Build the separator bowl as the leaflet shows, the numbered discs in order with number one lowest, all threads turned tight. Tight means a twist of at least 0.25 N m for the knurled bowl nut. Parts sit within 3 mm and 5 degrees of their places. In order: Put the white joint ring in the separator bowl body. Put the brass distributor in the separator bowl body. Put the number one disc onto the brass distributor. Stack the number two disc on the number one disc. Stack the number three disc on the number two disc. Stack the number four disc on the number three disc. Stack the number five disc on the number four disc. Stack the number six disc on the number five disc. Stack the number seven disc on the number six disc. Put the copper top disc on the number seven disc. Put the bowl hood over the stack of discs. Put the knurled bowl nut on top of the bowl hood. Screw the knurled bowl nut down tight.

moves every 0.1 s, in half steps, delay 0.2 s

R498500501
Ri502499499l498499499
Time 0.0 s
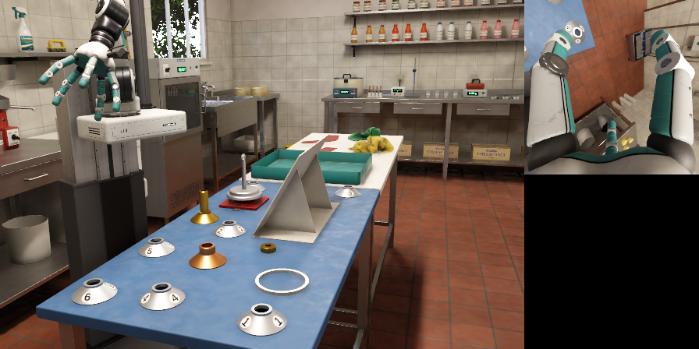C514 R387524546478580445403474501158t500410647i585472647m553573647r447573647l415472647e372433669

Ri510497495l490497495
Ri519494489l481494489
Ri518494489l482494489
Ri516495489l484495489
Ri512496491l488496491
Ri507498494l493498494
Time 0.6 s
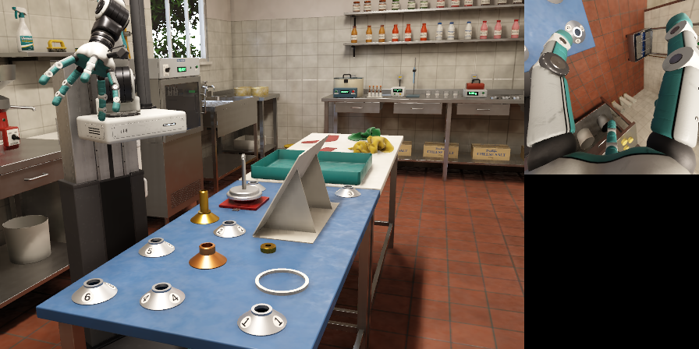C514 R387524546478580445404474501158t500410647i605466636m553573647r447573647l395466636e372433669

Ri504499496l496499496
hold
R512510498503492501500t500504500m498497500r502497500
R532528495505480502500t500507500m496494500r504494500
R558548495510470503500t500510500m494492500r506492500
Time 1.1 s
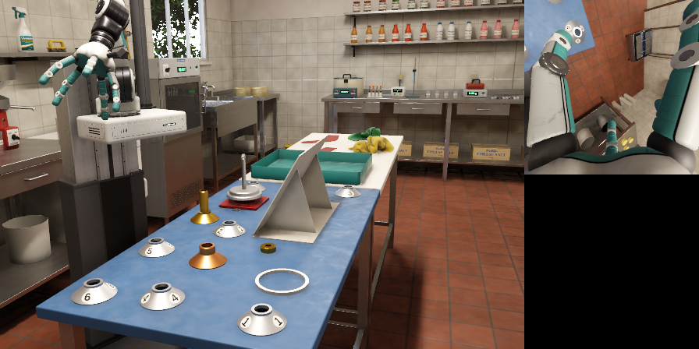C514 R387524546478580445404474500158t500410647i612464629m553573647r447573647l388464629e372433669

R575562495512462504500t500510500m494492500r506492500
R586572498513456502500t500509500m494491500r506491500
R594576502513454500500t500507500m494491500r506491500
R597574505510454499500t500505500m494491500r506491500
R597574507509456497500t500505500m493491500r507491500
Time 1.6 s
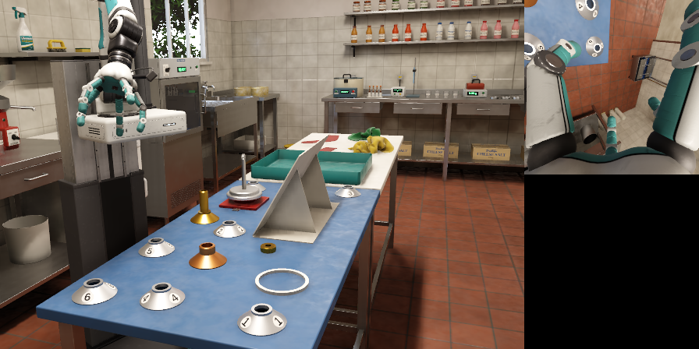C514 R406540545493585448410472467134t500425647i612464629m544560647r456560647l388464629e376434659

R598574508507458496500t500506500m493491500r507491500
R601572510505458496500t500507500m493491500r507491500
R603570509502458495500t500508500m493491500r507491500
R602568507498458494500t500508500m493491500r507491500
R603568505494460496500t500509500m493491500r507491500
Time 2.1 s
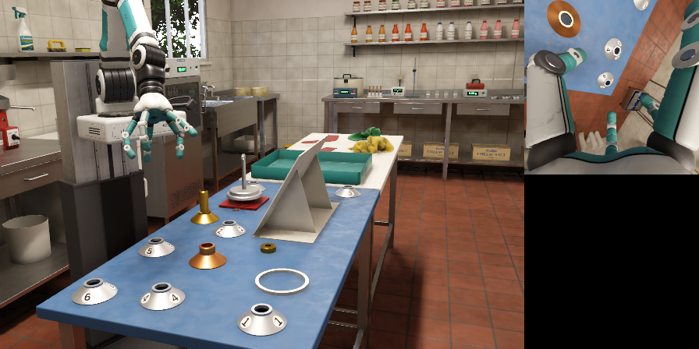C514 R437562548515589456433477430103t500435647i612464629m533546647r467546647l388464629e388439640

R604568507490458497500t500508500m493490497r507490497
R601564505487458498500t500509500m493490493r507490493
R592558504485460501500t500509499m493490489r507490489
R590554505482458502500t500510499m494491488r506491488
R597556505475452507500t500511496m494492492r506492492
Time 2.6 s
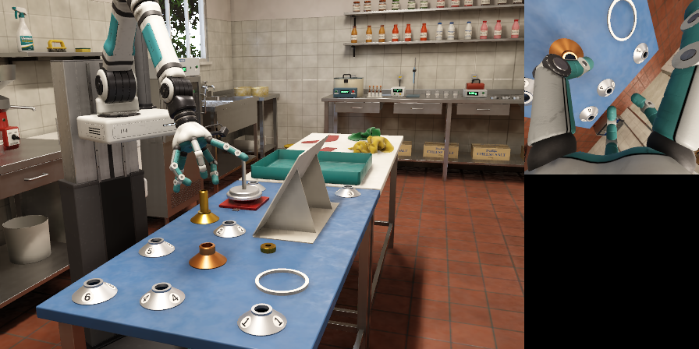C514 R462578549531585458460471413073t500447647i612464629m524533643r477533643l388464629e400447629

R602556507469448509500t500511492m494492496r506492496
R601552510467448509500t500511490m494491499r506491499
R592544510467452509500t500510490m494491500r506491500
R577534509472460505500t500510494m497496500r503496500
R558524508478470503500t500510497m497497500r503497500
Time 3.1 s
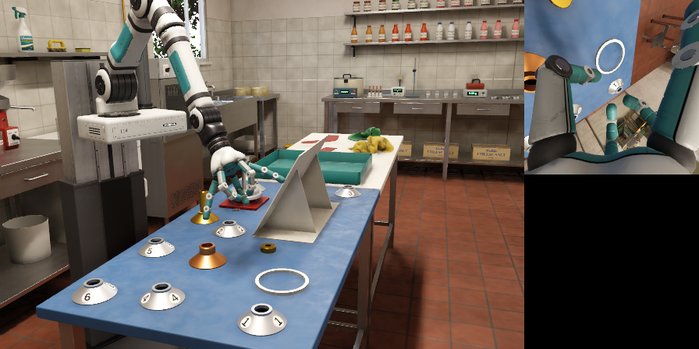C514 R489593550544577455504448415040t500464638i612464629m515520633r486520633l388464629e417460621

R534512505485482501500t500508499
R516504503494490500500t500506499
R504500501498496501500t500506499
Rt500502499m499498499r501498499
Rm500499500r500499500
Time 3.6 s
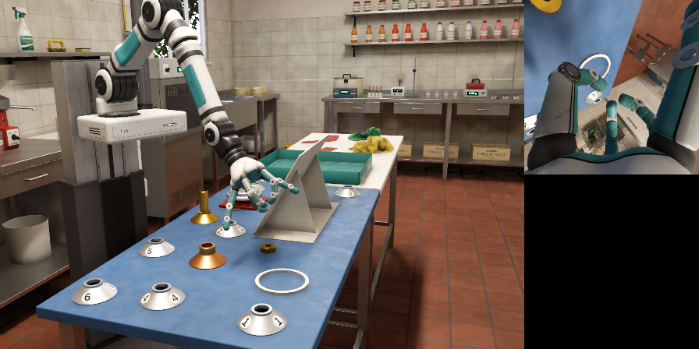C514 R501598552551572454522437426024t500478633i612464629m511516633r489516633l388464629e425469619

Rt500502501
Rt500503499i500500501m499498499r501498499l500500501
Rt500502500m501501500r499501500
Rt500501500m500501500r500501500
hold
R496496501
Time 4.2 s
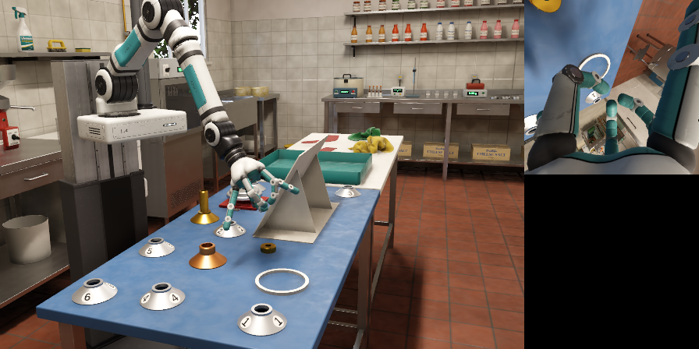C514 R501598552551572454522437426020t500481632i613463629m511514632r489514632l387463629e425469619

R494496500
hold
Ri500500499l500500499
R498498501
hold
B500494500
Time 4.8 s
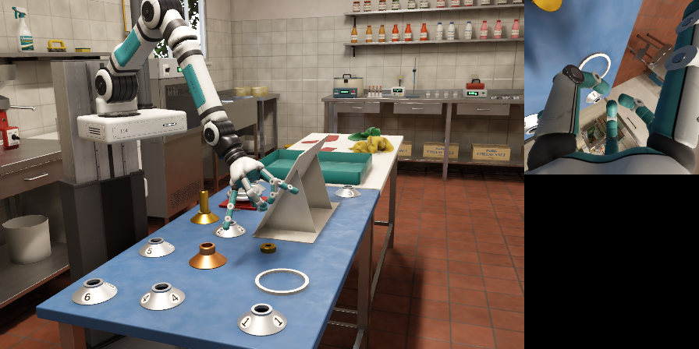C514 R500598551551572454522437426021t500481633i612464630m511515633r489515633l388464630e425468619

Ri500500501l500500501 B501481500
B501469500
Ri500500501l500500501 B501467500
B501478500
hold
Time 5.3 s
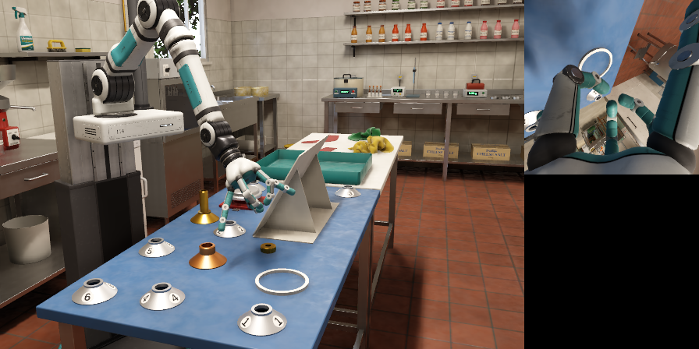C514 R494598545551572453522437426021t500481633i613463629m511515633r489515633l387463629e418468611

Ri501500499l499500499
hold
hold
Ri502499498l498499498
hold
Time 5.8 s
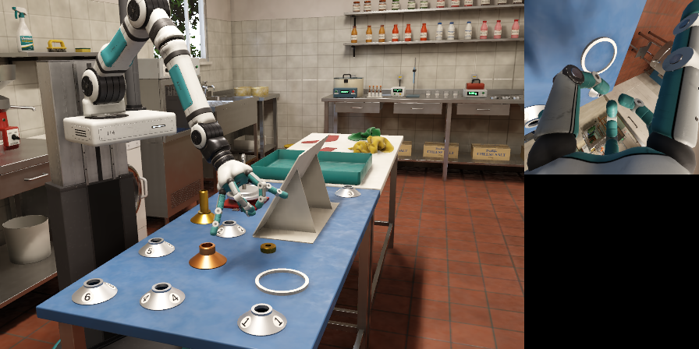C514 R493598543551572454522437426021t500481633i612464630m511515633r489515633l388464630e417468610

hold
Ri500500499l500500499
hold
hold
R498502501
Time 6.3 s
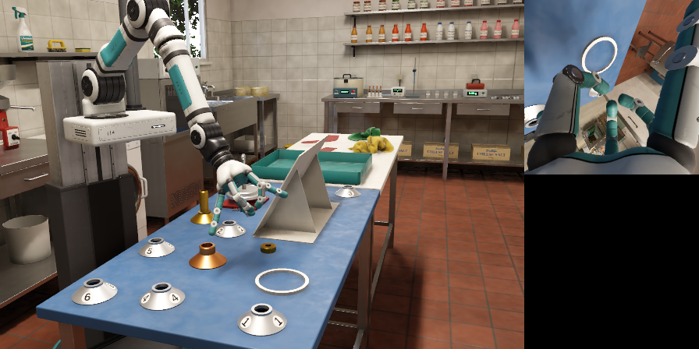C514 R492598542551572454522437426021t500481633i613463629m511515633r489515633l387463629e417468610

R497516499i500500501l500500501e502520499
R497532499e500536500
R496544501i500500501l500500501e502546499
R498546501e503548497
R498544501e503546497
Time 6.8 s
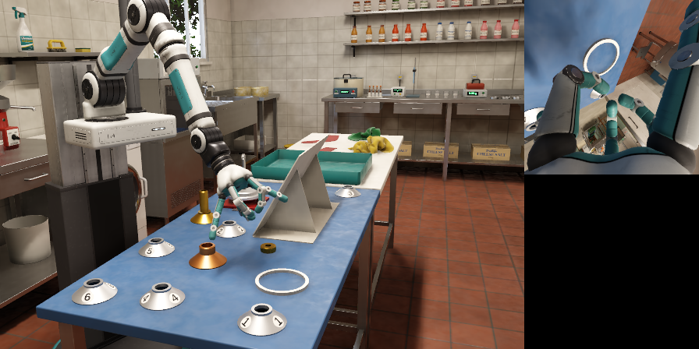C514 R492602542551572454522437426021t500481633i613463629m511515633r489515633l387463629e417472609

R497534499i501500499l499500499e498538501
R496516501e495524504
R496502501
Ri502499498l498499498
hold
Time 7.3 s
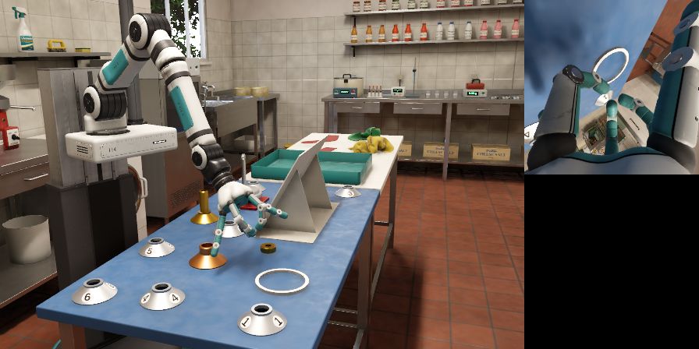C514 R492612542551572454522437426021t500481633i611464631m511515633r489515633l389464631e417483610

hold
R513508489506500506500i500500499l500500499
R529518479513498514500
R535524478523498524500
R529526479530500532500l497499497
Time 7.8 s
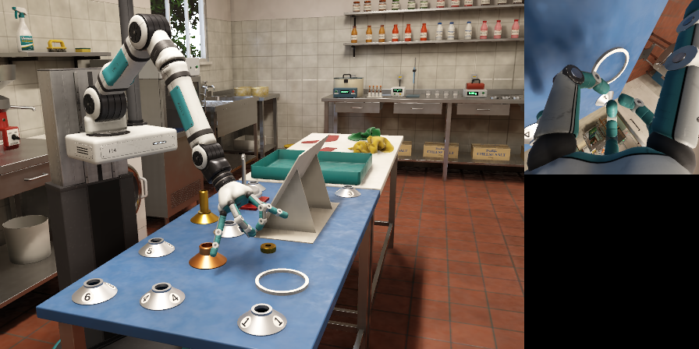C514 R493613541550574455523438424021t500481633i613463629m511515633r489515633l387463629e418484609

R522528484533500535500i500500501l496499496
R517532488534500537500l496499496
R512530492531498534500i500500501l496499496
R508528493527498529500
R506528494524500526500l496499496
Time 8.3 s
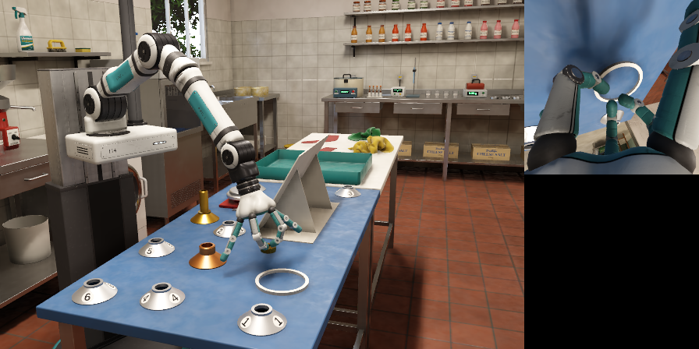C514 R501623537522595480538473412021t500481633i613463629m511515633r489515633l390464632e426503602

R504534494520500523500i501500499
R503542497517500518500l496499496
R501544497510500511500
R500538500504500505500
R498524501i502499498
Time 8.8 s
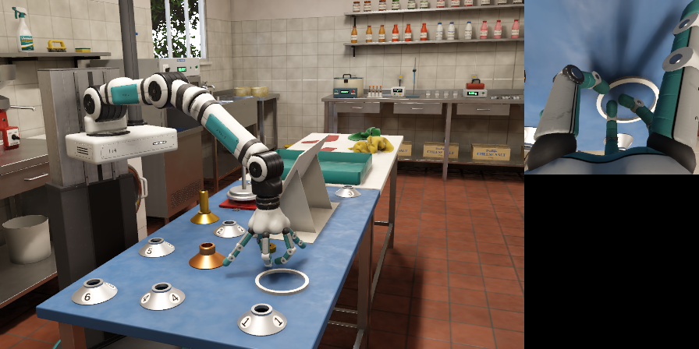C514 R502632536502600498541497409021t500481633i611464631m511515633r489515633l389464631e431526599

hold
hold
Rt500501500m499499500r500499500l499499498
Rt500505500m497496500r503496500
hold
Rt500505500m497496500r503496500
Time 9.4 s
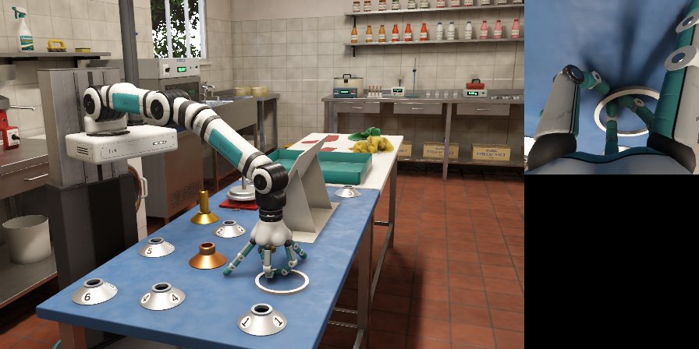C514 R502637536500600500542500409021t500482633i613463629m511515633r489515633l389464631e431536598

Rt500505500m497496500r503496500
Rt500505500m497496500r503496500
Rt500505500m497496500r503496500
R496500501t500502498m499498498r501498498
Rt500507494i498501502m496494494r504495494l498499498
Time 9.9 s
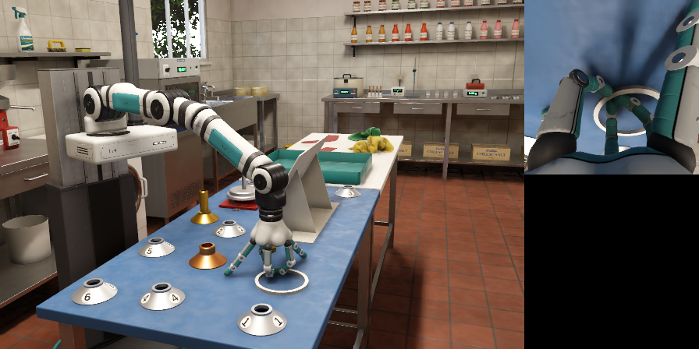C514 R502637536500600500541500409008t500489633i613463629m507510633r493510633l391465633e431536598

Rt500511489i495502505m494491490r506491490l501500501
R496498501t500513489i493502506m493489490r507490490l504501503
R496480501499500498500t500512490i493502506m493490491l506502505
R495458504499500496500i494502505l507502505
R488452508496500493500i494502505r507490492l506502505
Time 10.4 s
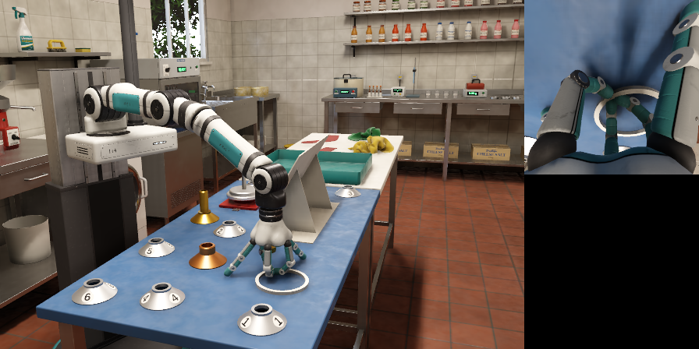C514 R502638536500600500542500409005t500490632i609465633m507509632r493509632l392465634e431536598

R478458516492500490500i494502505
R471462521490500489500l505502503
R464458529490500489500m492490491l502501502
R454452537490500491500
R449448541490502489500l503501501
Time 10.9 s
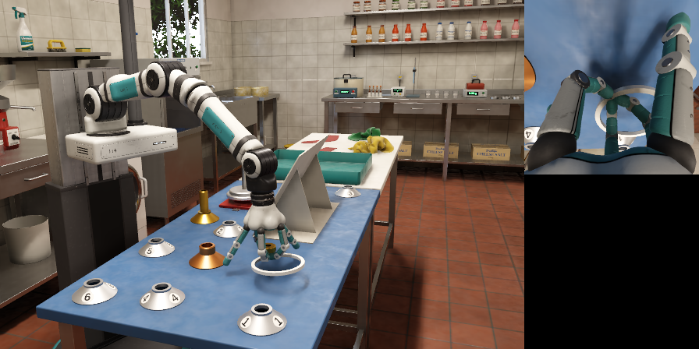C514 R499628539507600494541492409005t500490632i601467640m507509632r494509632l400467640e429513600

R448448545487502486500l502501501
R447450548483500481500
R445452549480500477500m493490491r506491492l504501502
R442454554476500474500
R442454560473498471500
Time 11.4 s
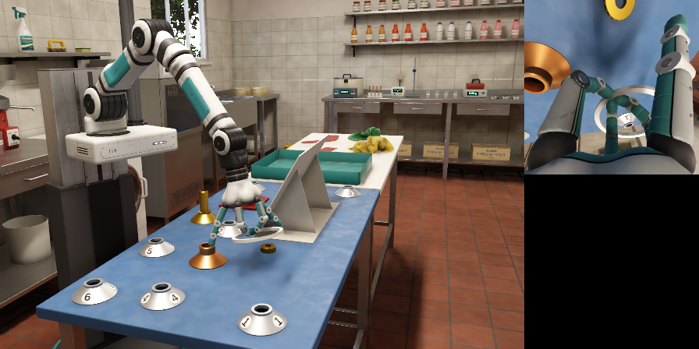C514 R487614549520596482539475411004t500490632i600468640m506509632r495508632l404469642e418484610

R444454566472496469500m493490490l503501501
R451454585478494474500
R460456605485488482500r505491492l503501501
R479462617492482490500
R496468622499478496500
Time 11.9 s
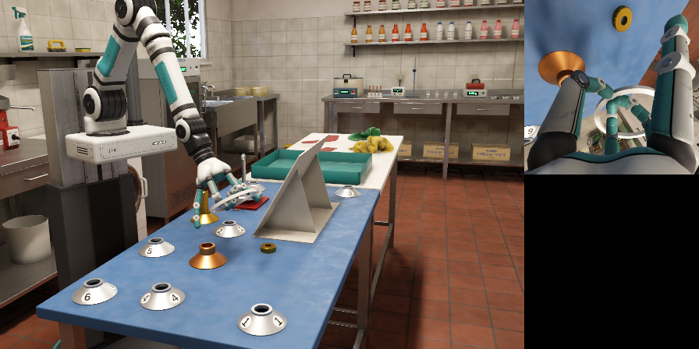C514 R472600569546580462530445422004t500490632i600468640m506508632r495508632l409470644e401461628

R504470623503476501500
R505468625504474505500
R503466624505472509500
R500466623507472514500
R499470613509472520500t500511491r505491493
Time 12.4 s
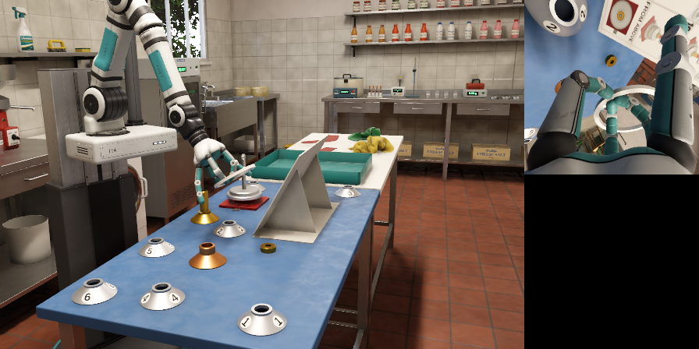C514 R472591602554579472545444431004t500491631i600468640m506509632r494508632l411471645e391453644

R497472602510474522500
R497472602509474520500
R494472616506470517500
R489474627505468513500
R483476629502466512500
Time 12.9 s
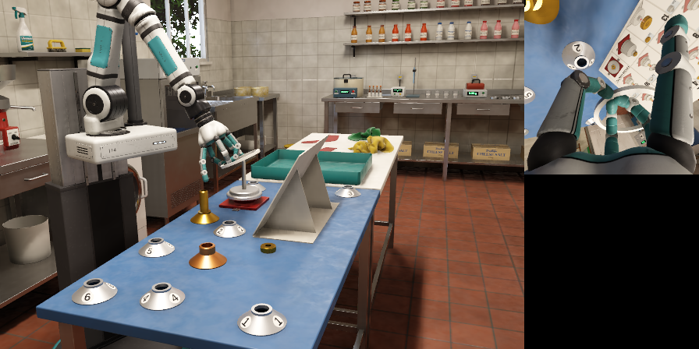C514 R470585629546588488567457440004t500491631i600468640m506509632r494508632l411471645e381449653

R481478629503464514500
R479484628502462518500t500511492m493489489r505492494
R479492624499464528500
R482498612497466541500
R483504599495470546500
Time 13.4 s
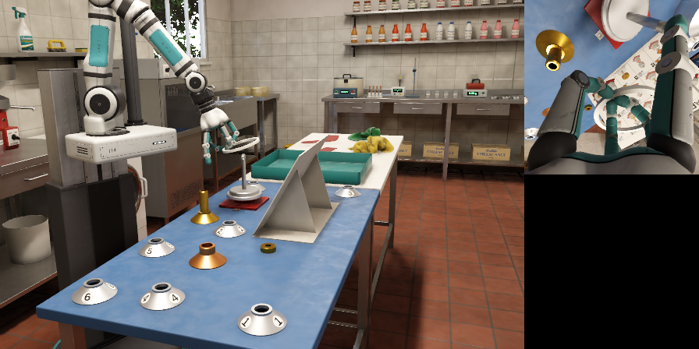C514 R464579666533594502589469467004t500491631i600468640m506509632r494508632l411471645e373448658

R486510581494476538500
R487510560495482527500
R491506535497488516500
R494502515500494506500
R498498505
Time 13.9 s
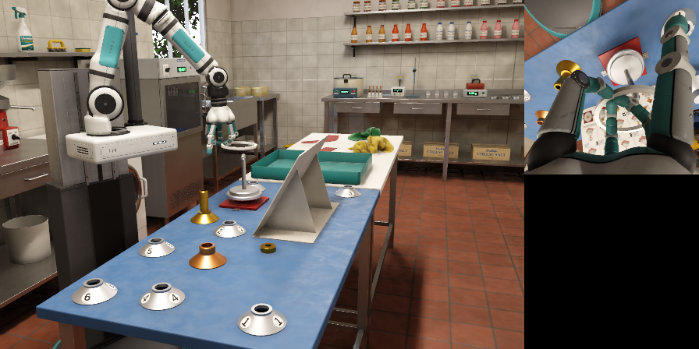C514 R460581687503600500599497488004t500491631i600468640m506509632r494508632l411471645e385450664

R498498501m493488488r504492495
hold
hold
hold
hold
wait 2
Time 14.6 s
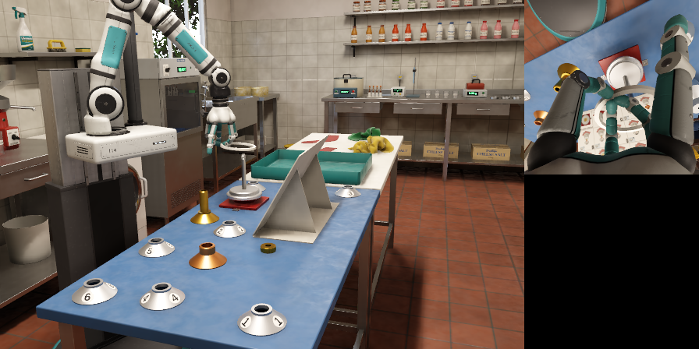C514 R459582689500600500600500491004t500491632i600468640m506509632r494508632l411471645e387451665

Rm492488487
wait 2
R499522498
R502546499
R504566499
R504574499499500498500
R504580499m492487486r503493496
R504580501
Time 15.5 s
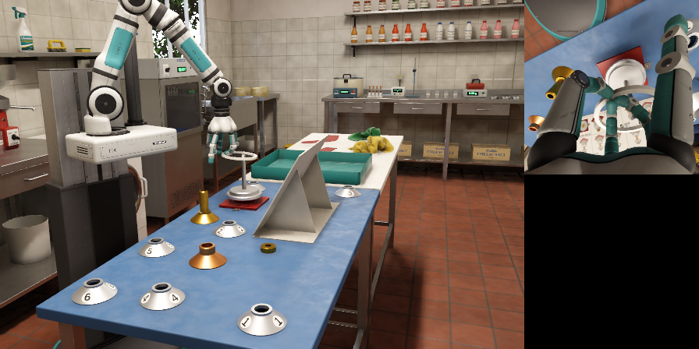C514 R460593689500600500600500491004t500491632i600468640m506509632r494508632l411471645e394453667

R506578500501500497500
R506574498
R508562497
R508546497499500498500
R506530498
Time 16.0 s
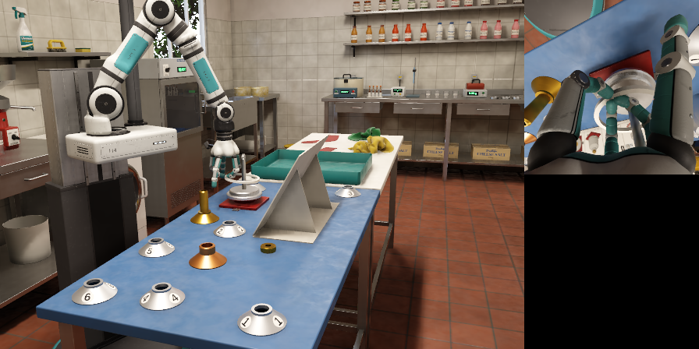C514 R462614689501600500600499491004t500491632i600468640m506508632r494508632l411471645e411462672

R504520499
R502516499
R500516500m492487485
R500510500
hold
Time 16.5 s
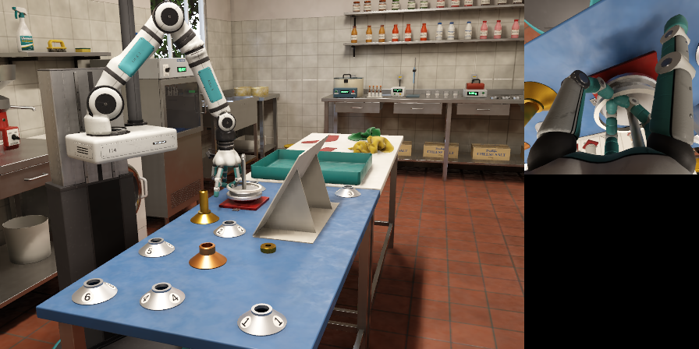C514 R463622689502600500600498491004t500491632i600468640m506508632r494508632l411471645e419469675

R499498498500500500500
hold
hold
Rt500508494m494489488r502495498
Rt500503498m498496496r501498499
Rt500499500m500501500r499500500
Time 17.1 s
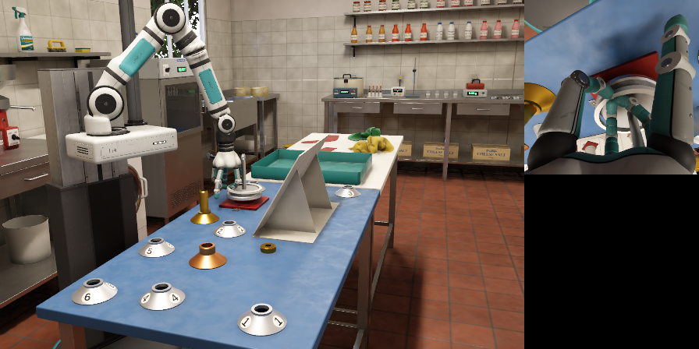C514 R464623689503600500600497491004t500490632i600468640m506508632r494508632l411471645e419469675

hold
Rm500500499r499500500
Rt500499499m500500499r499501499
Rt500497499m502502499r499502499
Rt500493500i504499497m504505500r497505500l492498496
Rt500493500i507498494l487496492
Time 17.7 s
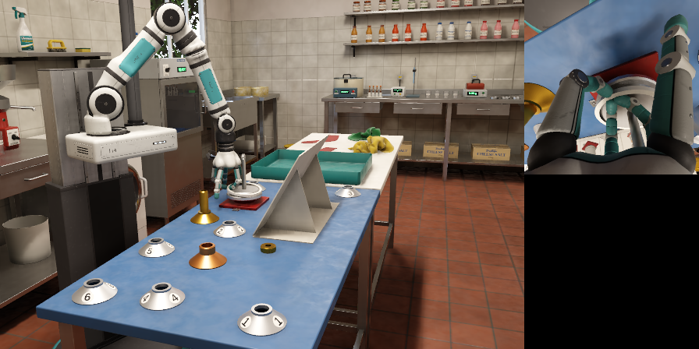C514 R464623689503600500600497491008t500488632i600468640m507510632r493510633l411471645e419469675

Rt500496501i510497492l487496492
R497494499i508497493r498502500l487496491
R494472500501500502500i507498494l491497494
R487446500l493498495
R483418500i503499497l494498495
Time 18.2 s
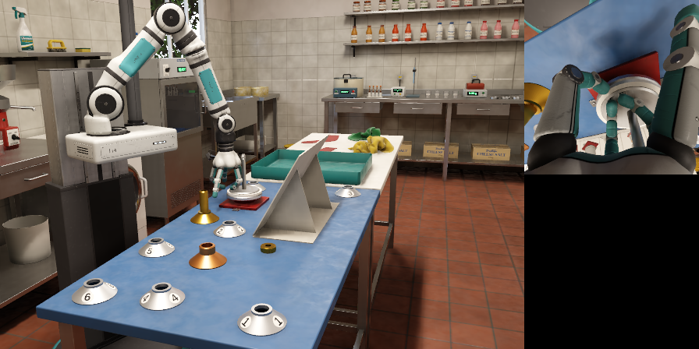C514 R463622689502600500600498491021t500481632i609465633m511515632r489515632l396466636e417467674

R483398500501500502500l495498496
R487388500
R492390501499502504500
R496402501
R498420501
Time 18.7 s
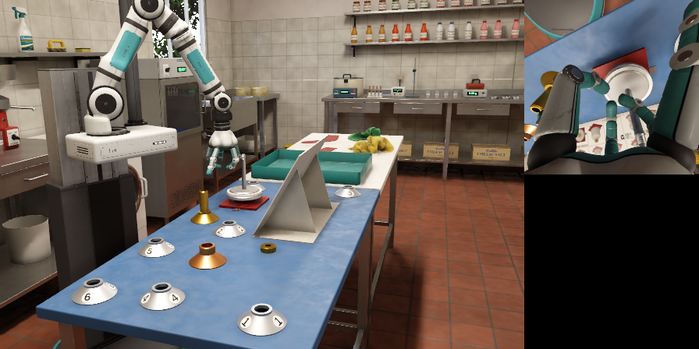C514 R460600689502600500600498491021t500481633i612464629m511515633r489515632l387463629e401456669

R500448500
R499474498
R499490498
hold
hold
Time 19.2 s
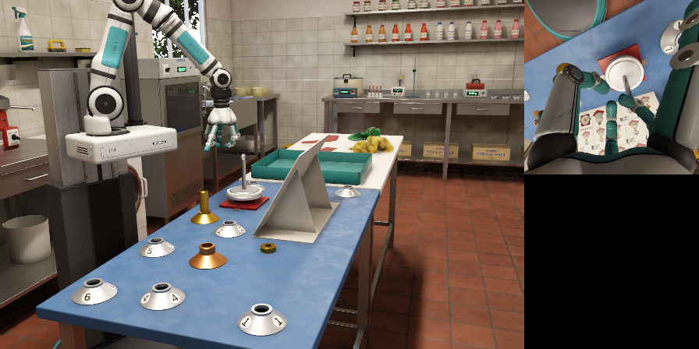C514 R460582689500600500600500490021t500481633i613464629m511515633r489515632l387463629e388451665

Rr500500501
Rt500491507i497501503m505507507r495507507l504501503
Rt500472515i488504510m518525516r482524516l512504510
Rt500445516i479507515m533545516r468544516l521507514
Rt500444508i476508515m534546508r466546508l523508514
Rt500460500m524533500r476533500
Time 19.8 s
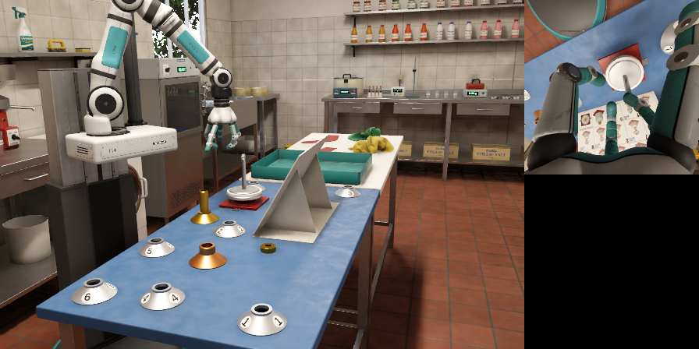C514 R460582689500600500600500490074t500454648i603467637m526536648r474536648l397466637e388451665

Rt500478496m514519496r486520496
hold
hold
Rt500497499
Rt500499500
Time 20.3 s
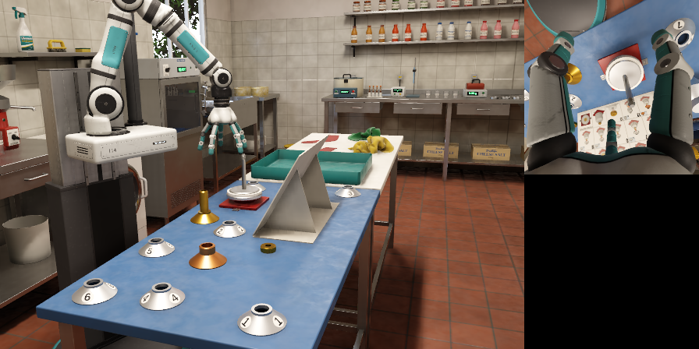C514 R460582689500600500600500490158t500411647i586472647m552571647r448572647l414472646e388451665

R497498497t500505500i498500500m500499499r501499499l502501500
R491492480500510500500t500509500i495502499m497496499r503496499l506502500
R484488461500524500500t500511500i492502500m495494500r505493500l508502500
R482486453500540500500t500510500i491503500m494493500r505492500l510503500
R484488453500550500500t500508500i490503500m494492500r506492500l510503500
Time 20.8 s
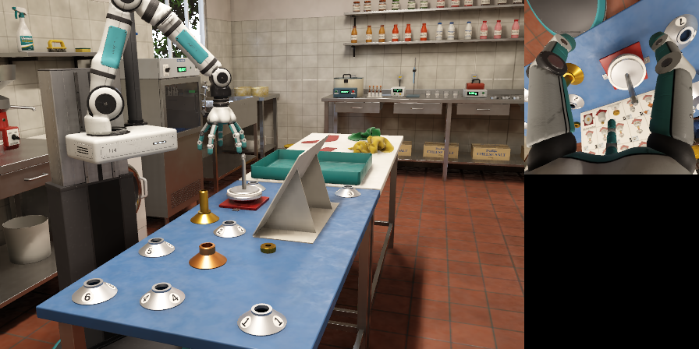C514 R459581685500600500598500482151t500418647i580474647m549568647r451568647l420474647e386450663

R485490457500556500500t500506500i490503500m494491500r506491500l510503500
R486492460500558500500t500504500i490503500m494491500r506491500l510503500
R486496465500556500500t500504500i490503500m494491500r507491500l511503500
R487502469500552500500t500505500i489504500m493491500r507491500l511504500
R488506472500552500500t500507500i490504500m493491500r507491500l511504500
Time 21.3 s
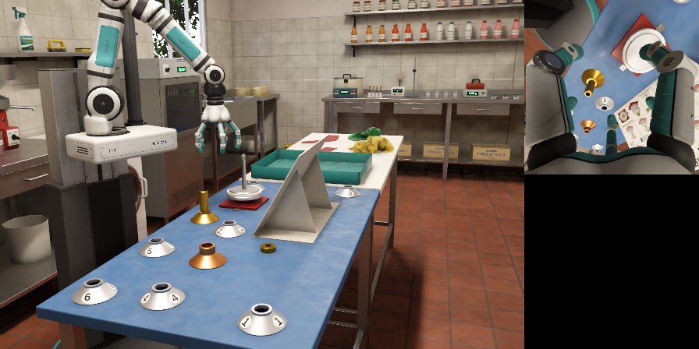C514 R456579675500600500580500440126t500428647i567478647m541557647r459556647l433478647e381449660

R490508472498556501500t500508500i489504500m493491500r507491500l511504500
R490510470498562501500t500508500i489503500m493490500r507491500l511504500
R489512468500566500500t500508500i489503500m493490500r507490500l511504500
R487514469500566500500t500508500i489503500m493490500r507490500l511504500
R488516470500566500500t500509500i489504500m493490500r507490500l511503500
